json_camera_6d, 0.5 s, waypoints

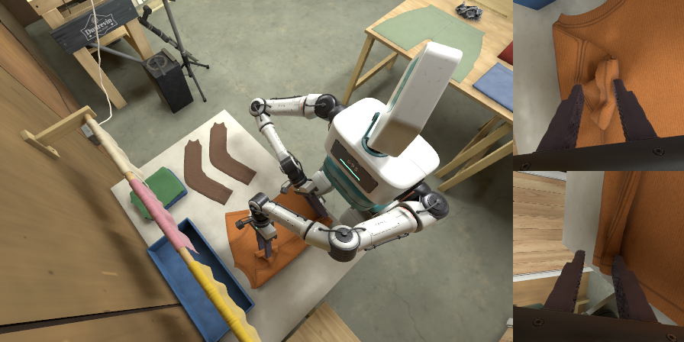R 281 184 1129, 57 80 20, -31 -1 95, 36. L 34 324 1065, 9 82 57, -54 -44 72, 40. Base. Camera 1152, -4 -42 -91
{"right": {"position": [0.281, 0.184, 1.129], "rotation": [-0.758, 0.605, -0.245, -0.313, -0.008, 0.950], "gripper": 0.036}, "left": {"position": [0.034, 0.324, 1.065], "rotation": [-0.840, 0.371, -0.396, -0.535, -0.443, 0.719], "gripper": 0.040}, "base": [0.000, 0.000, 0.000]}

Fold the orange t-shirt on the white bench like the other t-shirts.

{"right": {"position": [0.257, 0.154, 1.126], "rotation": [-0.757, 0.606, -0.245, -0.313, -0.006, 0.950], "gripper": 0.036}, "left": {"position": [0.019, 0.294, 1.056], "rotation": [-0.839, 0.353, -0.415, -0.545, -0.560, 0.625], "gripper": 0.040}, "base": [0.000, 0.000, 0.000]}
